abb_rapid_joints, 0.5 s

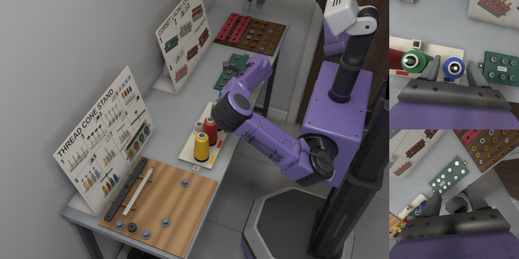R joints 148 62 69 96 -9 -149 -58, 446 -360 310, 15 -9 -99, -49 -87 0, 64. L joints 123 9 76 112 54 93 77, 446 -58 109, 58 0 -81, 1 -100 0, 64. Torso joints 584. Base. Camera 124 988 1131, 26 -61 -75, -92 -39 0
T_ROB_R: MoveAbsJ [147.6,62.3,68.9,95.6,-8.9,-149.2,-57.8], vmax, fine, tool0;
T_ROB_R: g_MoveTo 64.1;
T_ROB_L: MoveAbsJ [122.7,9.3,75.6,111.7,54.1,92.7,76.6], vmax, fine, tool0;
T_ROB_L: g_MoveTo 63.7;
Set_torso [583.8];
Set_base [0.0,0.0,0.0];

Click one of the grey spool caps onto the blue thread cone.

T_ROB_R: MoveAbsJ [147.6,62.2,68.9,95.5,-8.9,-149.2,-57.7], vmax, fine, tool0;
T_ROB_L: MoveAbsJ [129.0,19.9,81.5,109.8,66.9,98.9,59.0], vmax, fine, tool0;
T_ROB_L: g_MoveTo 58.7;
